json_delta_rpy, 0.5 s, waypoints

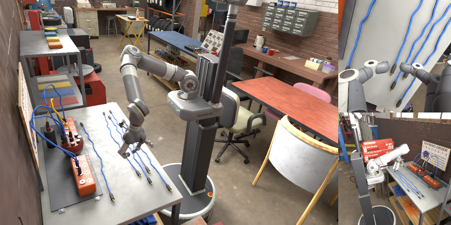R 510 271 101, 10 -11 -99, -90 -44 -5, 21, tips 0 -23 157, 30 122 159, 0 21 160, -30 124 157. Base. Camera 764 1181 904, -39 -77 -50, -91 41 7

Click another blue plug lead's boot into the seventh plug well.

{"arm": {"position": {"x": -21.5, "y": 55.0, "z": -49.0}, "rotation": {"roll": 11.7, "pitch": 12.5, "yaw": -14.4}, "thumb": {"thumb_x": 0.0, "thumb_y": 0.2, "thumb_z": 0.0}, "index": {"index_x": 0.0, "index_y": 3.3, "index_z": -3.3}, "middle": {"middle_x": 0.0, "middle_y": 0.3, "middle_z": 0.1}, "ring": {"ring_x": 0.0, "ring_y": 0.3, "ring_z": 0.4}}}
